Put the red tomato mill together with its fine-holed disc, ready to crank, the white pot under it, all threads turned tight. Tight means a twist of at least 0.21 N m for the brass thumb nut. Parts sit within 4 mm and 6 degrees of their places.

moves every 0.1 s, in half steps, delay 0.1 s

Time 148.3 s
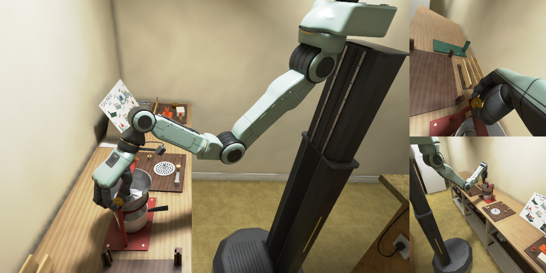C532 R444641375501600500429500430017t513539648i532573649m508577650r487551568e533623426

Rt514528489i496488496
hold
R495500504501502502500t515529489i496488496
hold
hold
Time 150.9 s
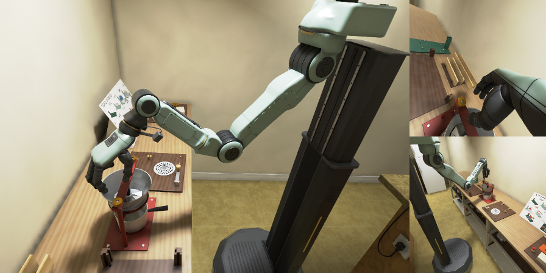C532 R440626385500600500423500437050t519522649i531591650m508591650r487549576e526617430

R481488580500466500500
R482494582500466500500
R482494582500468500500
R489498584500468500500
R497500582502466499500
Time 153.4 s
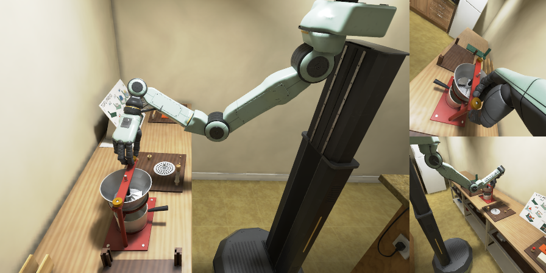C532 R441640429500600500478500402030t520531649i531581650m508579650r487549579e522616454

Rt500505500i500494500m500494500
Rt500505500i500494500m500499500
R500502503t500505500i500494500
R500502503500500500500t500505498i500497499m500496498
Rt501517495i499491497m499489496r500500498
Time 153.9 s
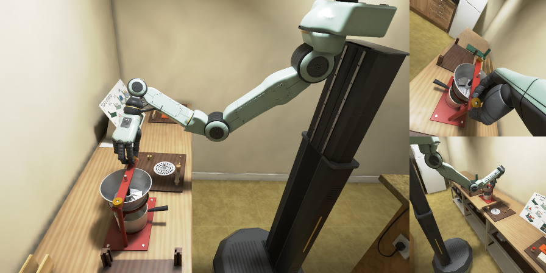C532 R441640429500600500478500402023t520535649i531576651m508577650r487549579e522615454

Rt502527490i498486494m499484493r500500496
Rt503530489i497484494m499483493
Rt503530489r500500497
Rr500500497
Rr500500497
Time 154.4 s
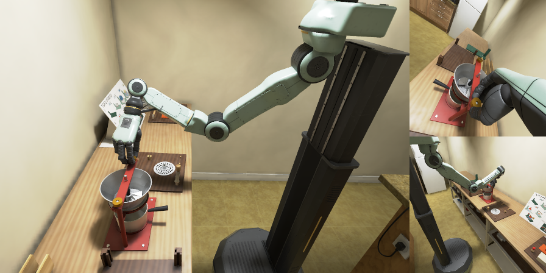C532 R441641429500600500478500402019t520537648i531575650m508576650r487549574e522616454

Rr500501497
R500500503500504500500t502529489r500501497
R500500503500524500500
R500502503500546500500r500501497
R498502501500556500500
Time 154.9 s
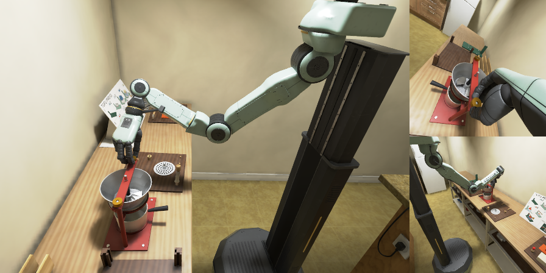C532 R441641429500600499461500408019t520537648i531575650m508576650r487550570e526619454

R498500501500556500500
R498500501501556502500m499483493r500501498
R498502501501558502500
R497500503500558500500
R497500503502556499500
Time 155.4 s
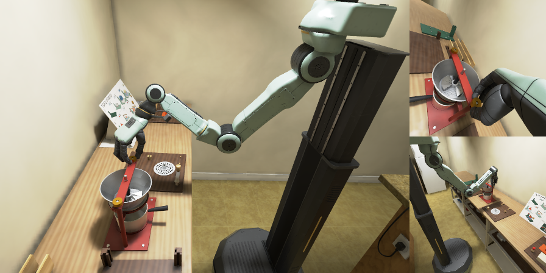C532 R441641429500600499419500441019t518537648i531574649m508576650r486552567e536628450

R498500504502556499500
R498500504501558502500
R498500504501558502500t507529490
R497500505501558502500
R497500505502558499500t510529490i497487496
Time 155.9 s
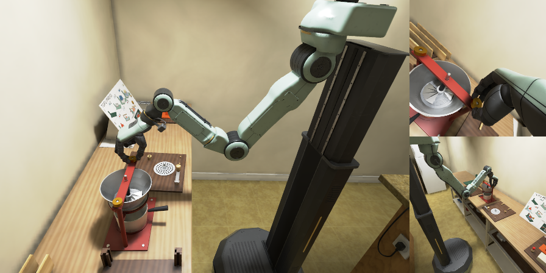C532 R441641428500600500400500491018t514537648i531573649m508576650r486552567e542632444

R498500507502556499500
R498500507501534502500t511529490
hold
R499500508502504499500t514530489
hold
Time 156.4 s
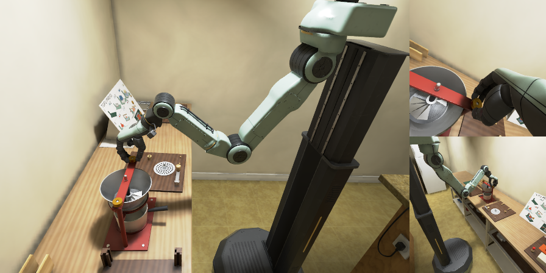C532 R441641428499600500401499515018t513537648i531572649m509576650r486552567e542632440

hold
R499500508500526500500t515530489m498482492
R499500508500546500500
R499500508502534499500
R500500510500516497500t516531489m499479491
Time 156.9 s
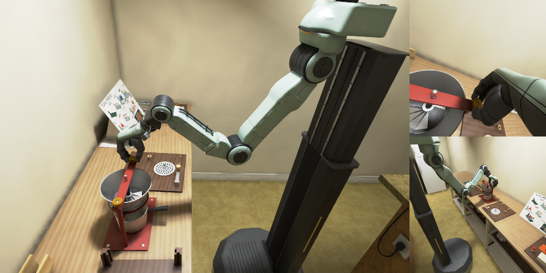C532 R441641428499600500406499534018t513537648i531571649m508578651r486552567e542631437

hold
Rt518531488m499479490
hold
hold
R500500510500524497500t519531488m498478490
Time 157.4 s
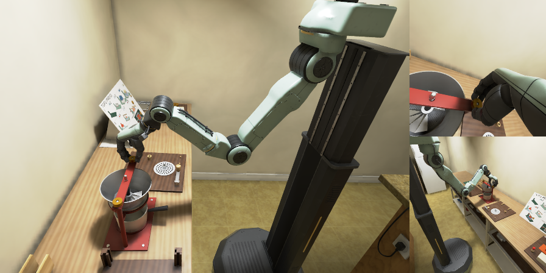C532 R441641428499600500406499535019t514537648i532571649m509578651r486552567e542631437

R500498510500540497500
R500498510502532499500
Rt520532488m498476489
R502498512
hold
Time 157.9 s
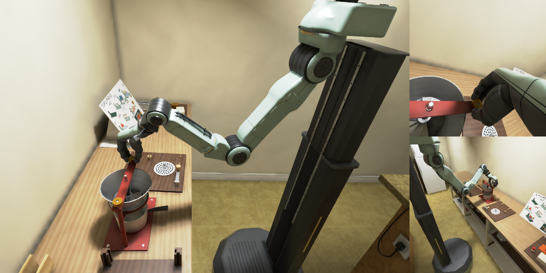C532 R441641428499600501414499550020t514536648i532570649m510579652r486552567e540629435

hold
Rt514525492i498492497m498482492
R502496512499506498500t506509498i499497499m499493497
Rt500499500i500501500m500501500
hold
Rt501499500i499501500m500502500
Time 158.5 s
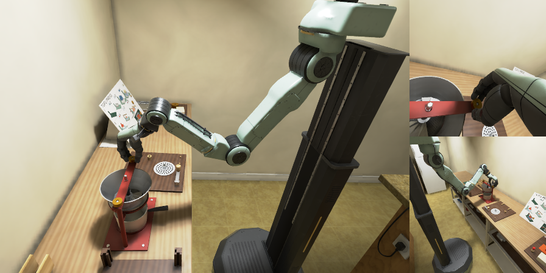C532 R441640429499600500414499552024t514533648i532573650m510579652r486552567e540629435

R501494504
R502478499t500498499i499502499m500504500
R501460492500498500500t502495500i499507500m500505500r500499504
R501452486500486500500t504492500i499513500m499506499r500499506
R504454479502474499500t504491501i500514501m499507499r500499507
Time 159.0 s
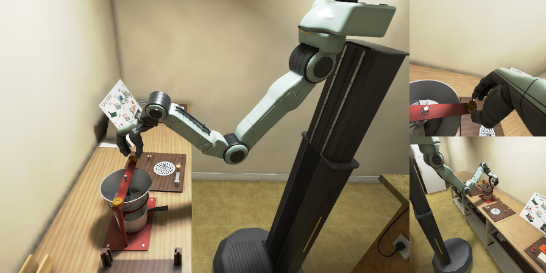C532 R441633428499600500413499549035t516529648i531580650m510585652r487551570e537627434

R503460475500468500500t503492500i500511500m499506498r500499507
R503466472500466500500t502495500r500499506
R503470466500464500500r500498505
R502476462499464498500
R503482459499464498500
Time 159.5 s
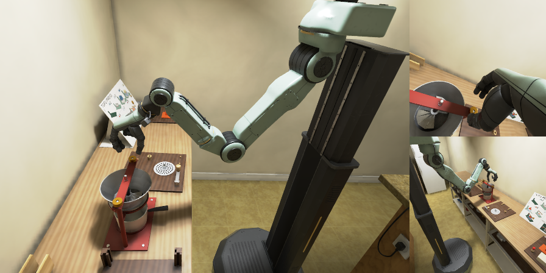C532 R442624419500600501402500517051t519521648i531591650m509591650r487548579e534625433

R503486459500464500500
R503486456500464500500
R502486455497464500500
R503488456497464500500
R503490456500464500500
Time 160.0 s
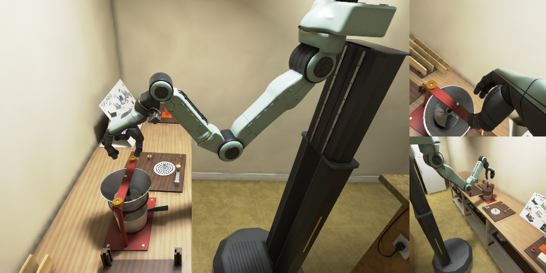C532 R443620407500600501402500482051t519521648i531591650m509591650r487548579e531622432

R503492456500464500500
R503494456499464498500
R503498456499464498500
R501502458497464500500
R501506458497466500500
